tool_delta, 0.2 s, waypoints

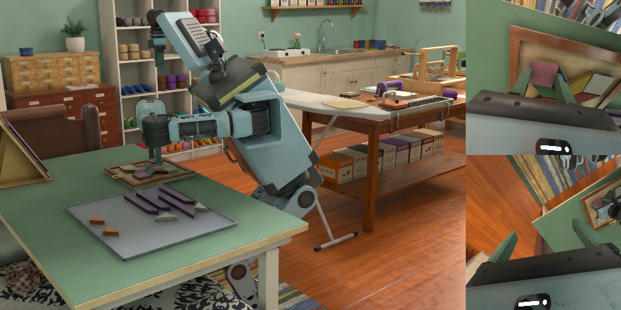R -328 259 2296, 0 100 0, 29 0 -96, 110. L -322 594 1985, 0 100 0, 59 0 -81, 47. Base. Camera 1455, 0 28 96, 100 1 0

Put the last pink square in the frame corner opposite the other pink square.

L500500500500500499515 B500500500
